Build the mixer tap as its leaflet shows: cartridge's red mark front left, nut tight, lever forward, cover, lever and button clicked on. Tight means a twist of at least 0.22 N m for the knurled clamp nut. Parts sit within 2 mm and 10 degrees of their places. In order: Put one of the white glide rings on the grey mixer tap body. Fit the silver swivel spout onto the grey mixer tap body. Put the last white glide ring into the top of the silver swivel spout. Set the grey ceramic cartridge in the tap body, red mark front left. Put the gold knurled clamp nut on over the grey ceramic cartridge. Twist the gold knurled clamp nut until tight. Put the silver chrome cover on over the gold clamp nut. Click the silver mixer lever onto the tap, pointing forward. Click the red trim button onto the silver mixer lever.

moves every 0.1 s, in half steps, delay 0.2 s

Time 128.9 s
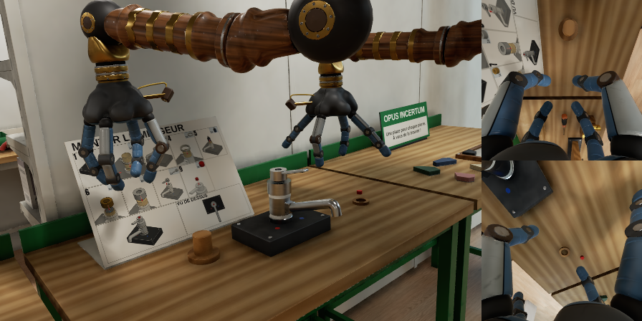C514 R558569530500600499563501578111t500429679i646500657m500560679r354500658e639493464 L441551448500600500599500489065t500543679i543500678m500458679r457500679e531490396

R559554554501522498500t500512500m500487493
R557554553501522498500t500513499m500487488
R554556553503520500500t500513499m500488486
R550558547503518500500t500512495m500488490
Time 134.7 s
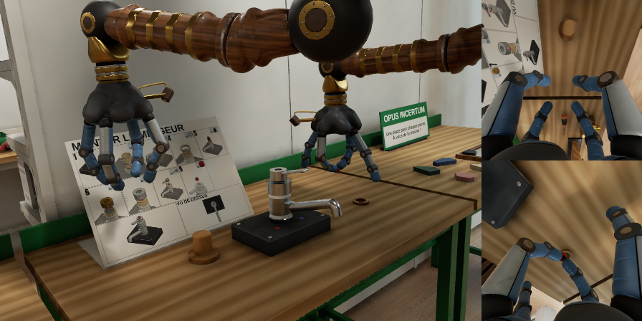C514 R558578529501600501576499565009t500487663i616500677m500515663r379500675e639493464 L441551447500600500599500489065t500543679i543500678m500458679r457500679e531490396

R436454436497490500500r502500500
R436456436497490500500
R435458435500488500500r502500501
R436460433500488500500r502500501
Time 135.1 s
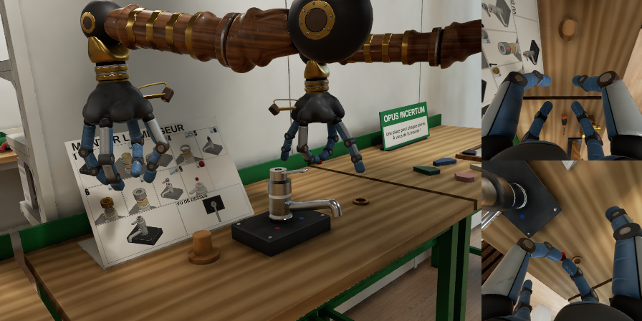C514 R544568515500600500571500571009t500487663i615500677m500515663r382500676e636493465 L441551447500600500599500489065t500543679i543500678m500458679r457500679e531490396

R436462433497490500500
R434466432497490500500
R436478436499490502500
R441492440499490502500e456490534
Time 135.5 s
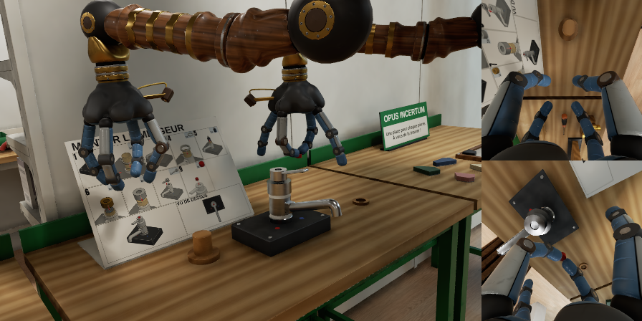C514 R529559500501600500565499576009t500487663i615500677m500515663r384500677e630493470 L441551447500600500599500489065t500543679i543500678m500458679r457500679e531490396

R459506455
R483514480499496502500
R495512493
R500506500
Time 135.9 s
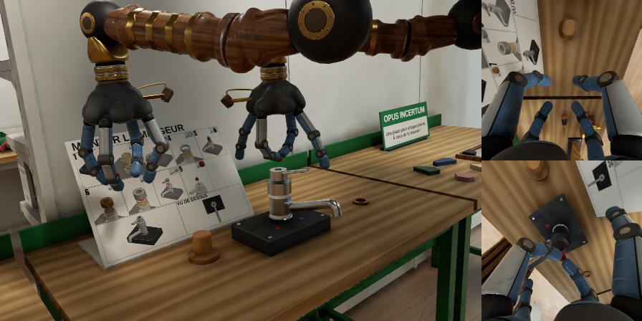C514 R517559489501600501560499580009t500487663i615500677m500515663r384500677e621491476 L440551447500600500599500489065t500543679i543500678m500458679r457500679e531490396

R503502500
hold
hold
hold
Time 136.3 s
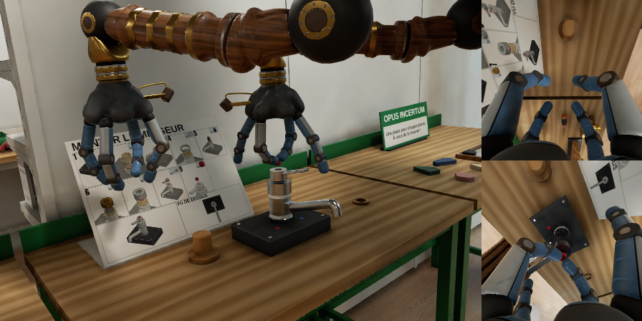C514 R517560488500600500559500580009t500487663i615500677m500515663r384500677e620491476 L441551447500600500599500489065t500543679i543500678m500458679r457500679e531490396

hold
hold
R506500502
hold
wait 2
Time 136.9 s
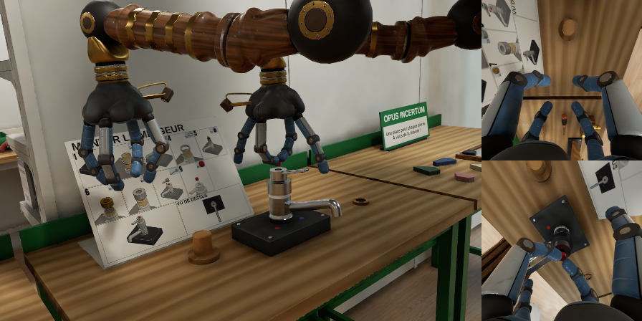C514 R517560488500600500559500580009t500487663i615500677m500515663r384500677e621491476 L441551447500600500599500489065t500543679i543500678m500458679r457500679e531490396

R503500500
R506506500498500499500
R506510500
R503510500
R503510500
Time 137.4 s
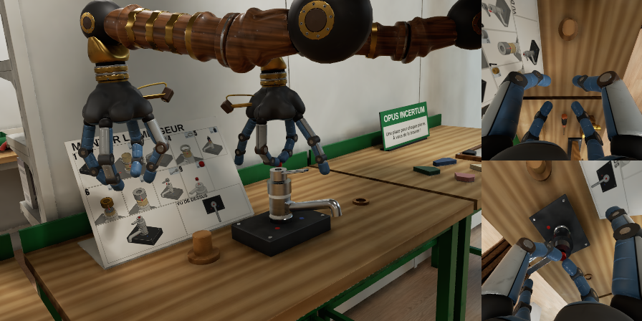C514 R517562488501600499559500580009t500487663i615500677m500515663r384500677e621491476 L440551447500600500599500489065t500543679i543500678m500458679r457500679e531490396

R503508500
R503510500
R503510500t500505496m500495498
R504496501
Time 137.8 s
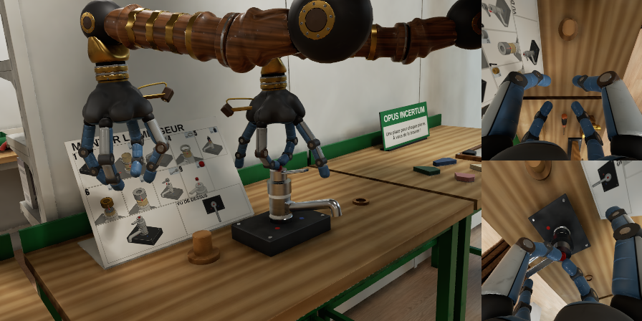C514 R517563488501600499559500580009t500486664i615500677m500514662r384500677e621491476 L441551447500600500599500489065t500543679i543500678m500458679r457500679e531490396

hold
hold
hold
hold
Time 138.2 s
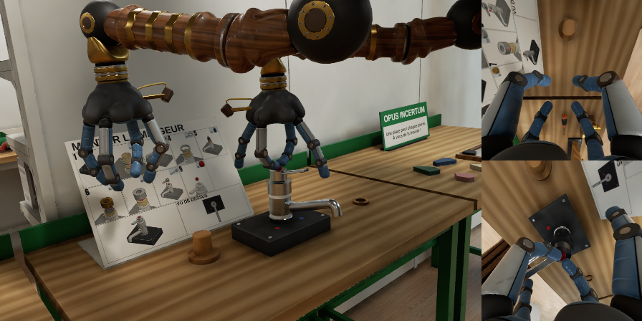C514 R517563488501600499559500580009t500486663i615500677m500514663r384500677e621491476 L440551447500600500599500489065t500543679i543500678m500458679r457500679e531490396

hold
R504492501
R504486501
R504488501
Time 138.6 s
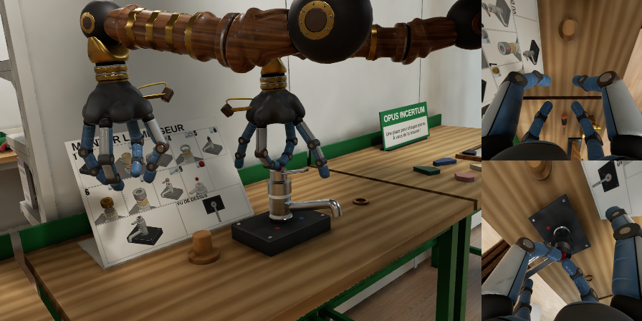C514 R517563488501600499559500580009t500486663i615500677m500514664r384500677e621491476 L440551447500600500599500489065t500543679i543500678m500458679r457500679e531490396

hold
Rm500493495
R501498498
hold
